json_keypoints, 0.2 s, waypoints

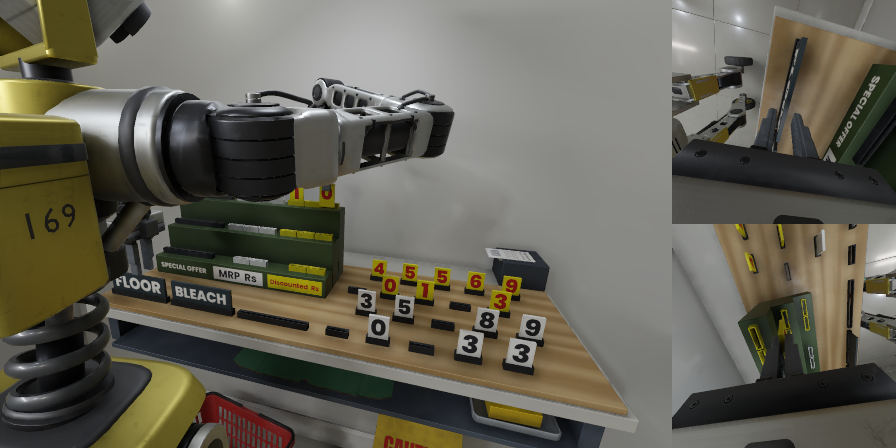R 476 -243 270, -1 0 -100, -99 17 0, 5. L 329 157 93, 0 0 -100, 98 -17 0, 22. Base. Camera -298 -344 399, 96 10 -28, 11 -99 2
{"right": {"points": [476.9, -243.2, 390.0, 488.4, -245.4, 269.9, 464.1, -241.3, 270.1]}, "left": {"points": [328.4, 156.4, 213.3, 349.2, 153.1, 93.3, 308.0, 160.4, 93.3]}, "base": [0.0, 0.0, 0.000]}

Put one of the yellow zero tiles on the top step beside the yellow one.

{"right": {"points": [513.8, -219.4, 410.0, 523.7, -220.9, 290.0, 504.0, -217.5, 290.0]}, "left": {"points": [329.3, 157.2, 213.1, 349.4, 152.9, 93.0, 308.3, 160.2, 93.2]}}
